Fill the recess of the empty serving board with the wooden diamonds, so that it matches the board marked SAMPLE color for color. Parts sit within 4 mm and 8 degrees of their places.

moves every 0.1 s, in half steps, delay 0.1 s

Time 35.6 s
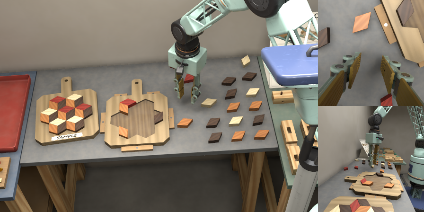C550 R510856558498600500417498556047e563685494

R573522506500522496500
R553520504500516496500
R527512502
hold
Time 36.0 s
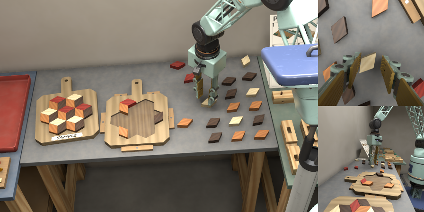C550 R525860559499600500426499568047e568684497

hold
hold
R500516500
R499530503
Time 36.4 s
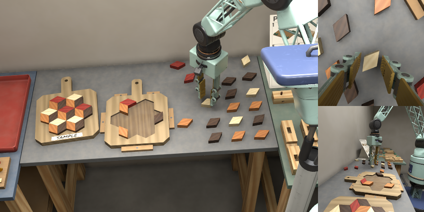C550 R525860559500600500426500567047e567685497

R499532503
R500520500
hold
R500502500
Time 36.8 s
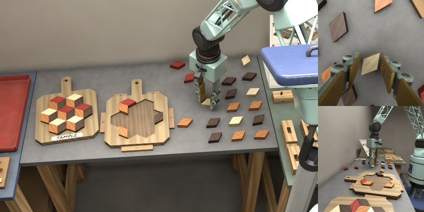C550 R525865559500600500426500567047e565688500

hold
R500500500500500500478
hold
hold
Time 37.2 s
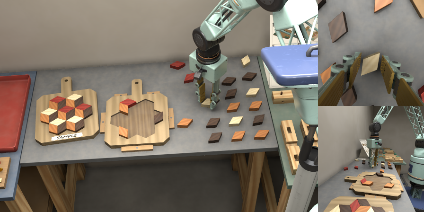C550 R525866559500600500426500567035e565688500

hold
hold
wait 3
R500478500
R494454499
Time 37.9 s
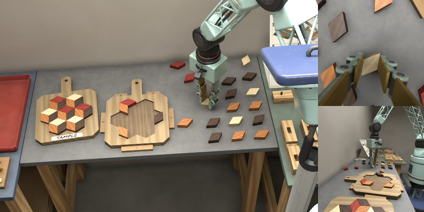C550 R525864559500600500426500567033e566687499

R471444495500504500500
R440454491500508500500
R414470488499508498500
R402482484500508500500
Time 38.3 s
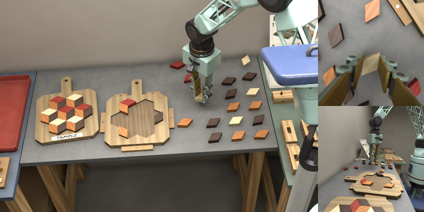C550 R516855558500600500429500570033e565684494

R398494484499508503500
R397498483499508503500
R398502484499508503500
R395502484499508503500
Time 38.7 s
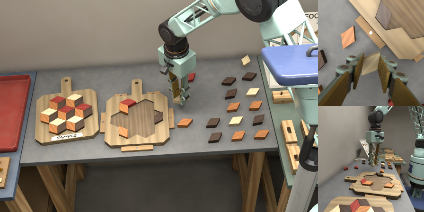C550 R494853554502600500433501574033e554688491

R397502483500508504500
R398502484500508504500
R398502484500508504500
R398502484500508504500
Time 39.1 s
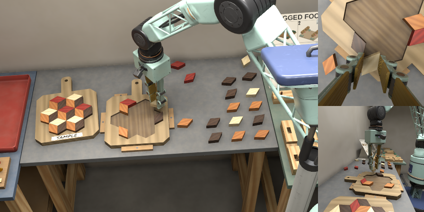C550 R470853550502600500439501579033e538696489

R395504484500508504500
R398504484502508503500
R403510486502510503500
R410512486500508504500
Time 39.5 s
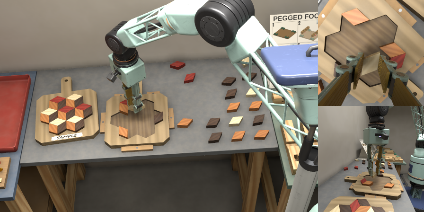C550 R448854546502600500444501583033e526706487

R427516490500506504500
R445514492500504504500
R472508497
R493504500499502503500
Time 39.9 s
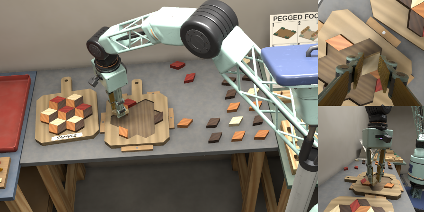C550 R436856545501600500447501585033e519712486

R500500500
hold
hold
R501508502
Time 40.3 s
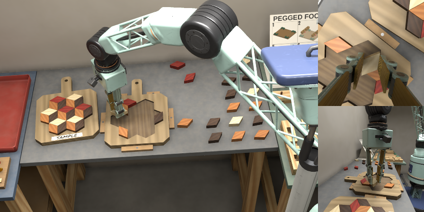C550 R435856545500600500448500585033e519712486

R501516502
R500524500
R500526500
R499520506
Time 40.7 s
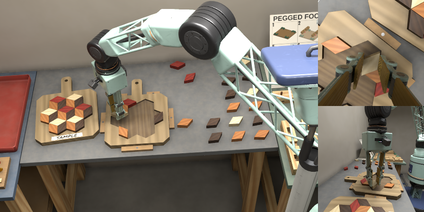C550 R436861545500600500448500585033e518714487

R498512511501500502513
hold
R499502503500500500500
hold
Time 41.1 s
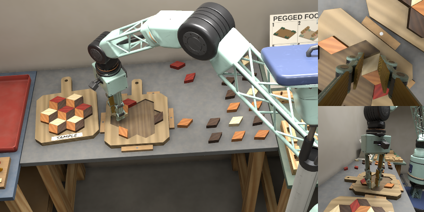C550 R435862546500600500448500585043e517715488

hold
hold
hold
hold
R507482500
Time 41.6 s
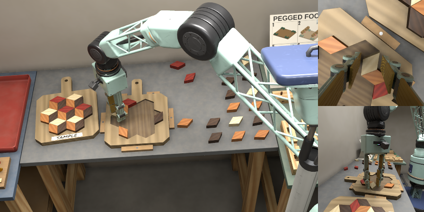C550 R435862546500600500448500585047e517716488

R519466500
R546462502500504500500
R571474504500510500500
R591484506500512500500
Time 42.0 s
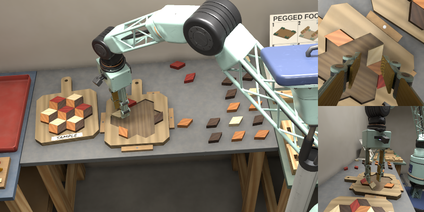C550 R444856547500600501451499587047e524707487

R599492506499512498500
R601498507499512498500
R601500507498512497500
R603498506498512497500
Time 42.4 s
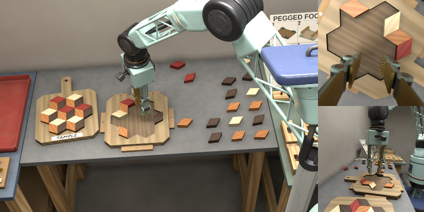C550 R463855548499600501458499591047e534699487

R601500507498512497500
R600498505498512497500
R601500507500512496500
R601500507500512496500
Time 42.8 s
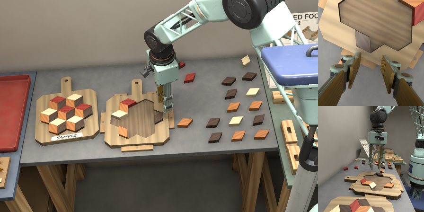C550 R488855550498600500467499594047e549689489

R601500507500512496500
R601500507500512496500
R601500507500512496500
R601498507498512497500
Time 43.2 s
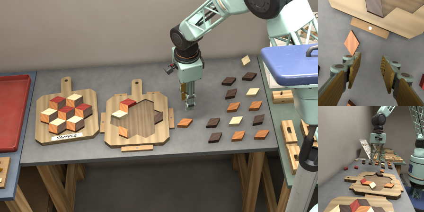C550 R510855551499600500476499597047e561683489

R601500507499512498500
R601502507501514497500
R599504506500512496500
R594512507500512496500
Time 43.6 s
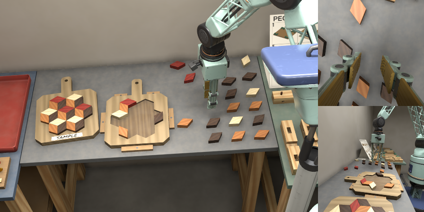C550 R529855552498600500484499599047e571679490

R587520506500512496500
R569520504500510496500
R550518504500506496500
R527512502
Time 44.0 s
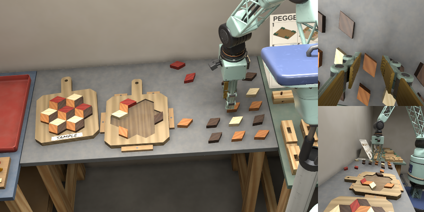C550 R547859553499600500492500600047e581678494

R508504502501502497500
hold
R498500501
hold
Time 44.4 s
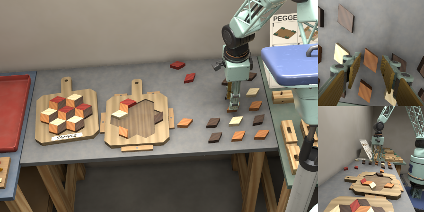C550 R548860554500600500493500600047e581678495

hold
R498516501
R498530501
R500530500
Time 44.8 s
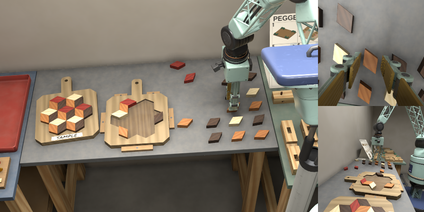C550 R548863554500600500493500600047e579680497

R502518499
R500508500
hold
hold
